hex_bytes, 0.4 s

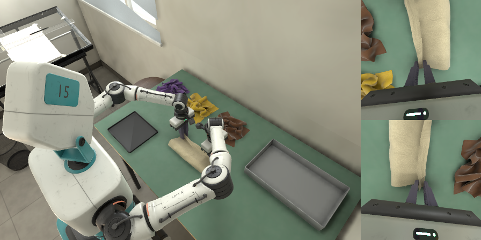R 89 1005 602, 0 100 0, 73 0 68, 18. L -55 1005 748, 0 100 0, -73 0 -68, 16. Base. Camera 1025, -6 76 65, 100 7 0

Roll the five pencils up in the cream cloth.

8088BD7FE800800800D5D8037387F7800800800DA1800800800
